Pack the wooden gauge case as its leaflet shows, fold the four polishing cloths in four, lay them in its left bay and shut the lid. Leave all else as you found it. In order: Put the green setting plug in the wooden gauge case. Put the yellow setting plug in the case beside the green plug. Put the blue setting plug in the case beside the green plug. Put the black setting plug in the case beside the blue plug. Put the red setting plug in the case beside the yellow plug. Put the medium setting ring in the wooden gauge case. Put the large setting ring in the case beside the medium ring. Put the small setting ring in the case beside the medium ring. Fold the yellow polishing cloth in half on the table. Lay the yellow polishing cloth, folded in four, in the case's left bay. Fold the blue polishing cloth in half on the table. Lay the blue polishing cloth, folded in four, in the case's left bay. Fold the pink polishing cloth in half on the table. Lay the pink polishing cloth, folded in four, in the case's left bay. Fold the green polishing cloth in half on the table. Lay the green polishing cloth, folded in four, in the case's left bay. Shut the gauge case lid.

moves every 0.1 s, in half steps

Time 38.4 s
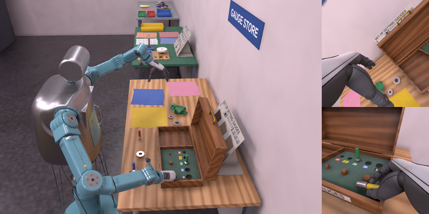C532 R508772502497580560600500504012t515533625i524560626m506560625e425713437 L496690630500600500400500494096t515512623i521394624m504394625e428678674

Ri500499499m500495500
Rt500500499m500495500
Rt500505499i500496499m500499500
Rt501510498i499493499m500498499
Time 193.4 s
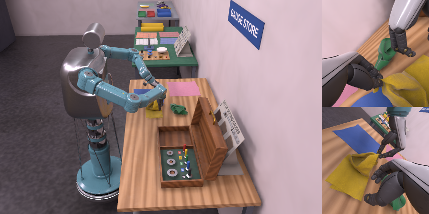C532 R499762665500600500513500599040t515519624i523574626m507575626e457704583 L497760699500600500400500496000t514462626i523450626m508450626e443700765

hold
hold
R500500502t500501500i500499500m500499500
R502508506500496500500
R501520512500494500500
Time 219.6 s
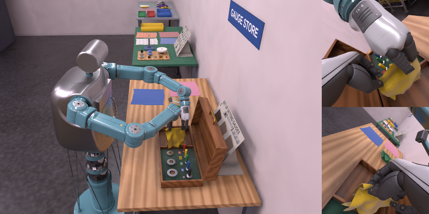C532 R513744573500600500504500600000t514537624i524550625m506552625e467696496 L534744574500600499487501599000t516463624i524449625m506450625e482688646

hold
hold
hold
hold
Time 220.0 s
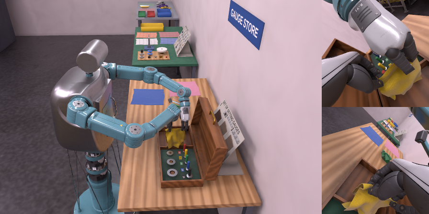C532 R513744573500600500504500600000t514537624i524550625m506552625e467696496 L534744573500600499487501599000t516463624i524449625m506450625e482689646

hold
hold
hold
hold
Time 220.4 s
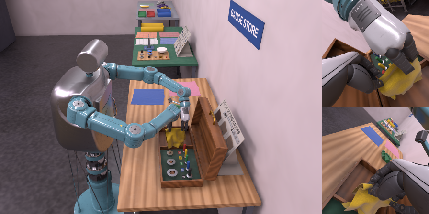C532 R513744573500600500504500600000t514537624i524550625m506552625e467696496 L534744573500600499487501599000t516463624i524449625m506450625e482689646

hold
hold
hold
R499508508 L501508508
R499518516 L499516516e499500512
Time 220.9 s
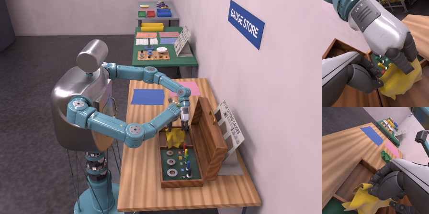C532 R513744573500600500504500600000t514537624i524550625m506552625e467697497 L534744574500600499487501599000t516463624i524449625m506450625e482689646

R498526526 L500524526
R498530530 L498530532502500500500
R499536534502502500500e504512526 L497536534
R499538536 L499538536
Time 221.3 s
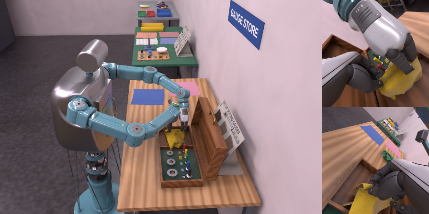C532 R513751579500600500505500600000t514537624i524550625m506552625e468699502 L534751580500600500487500599000t516463624i524449625m506450625e481691651

R499538536500500498500 L499538536
R499536534 L499536536
R497536534 L499536534
R499536534 L499536534
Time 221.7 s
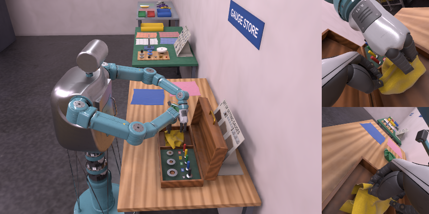C532 R512759587500600500505500600000t514537624i524550625m506551625e468703509 L534759588500600500487500599000t516463624i524449625m506450625e479695655

R499536534 L499538534
R499538534 L499538534
R499538534 L499536534
R499536534 L499534534
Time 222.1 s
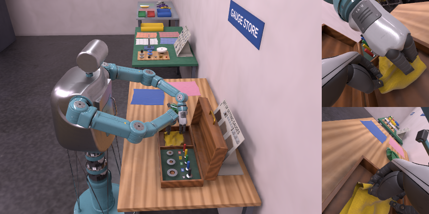C532 R512767594500600500505500600000t514537624i524550625m506551625e468707517 L533767595500600500487500599000t516463624i524449625m506450625e477700658

R499534534 L499534536
R499532536 L499536536
R497532538 L499534536e493510511
R497530536 L499532536
